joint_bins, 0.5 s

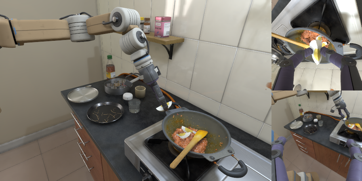R joints 125 51 -117 144 -5 -4 -157, 280 -18 429, 15 93 -35, 97 -20 -13, 126, tips 0 -74 146, 0 74 147. L joints 88 44 -74 73 -71 -10 41, 582 333 255, 49 -18 -86, -20 93 -30, 13, tips 0 15 146, 0 -15 147. Torso joints 586. Camera 555 -141 557, -13 87 -47, 99 15 1

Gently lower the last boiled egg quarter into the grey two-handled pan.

128 128 128 129 128 127 128 255 128 128 128 128 128 128 118 57 101 37 169 111 99 0 128 128 128 128 128 128 128
